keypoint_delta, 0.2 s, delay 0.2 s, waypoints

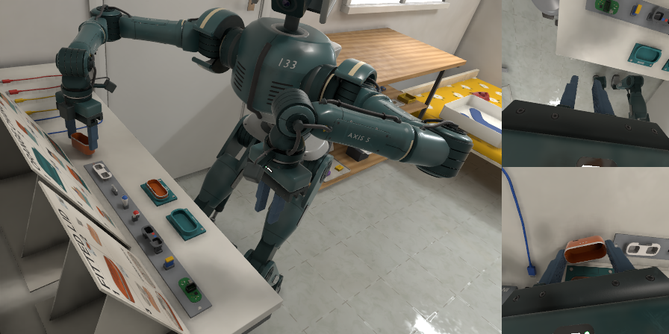R -336 606 854, 1 100 0, 85 -1 -52, 67. L 116 483 536, 0 100 0, -64 0 77, 26. Base. Camera 1429, 10 58 81, 98 -17 0

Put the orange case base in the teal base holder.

R526448481506500496489501506 L500500502500500498500500498 B499500500
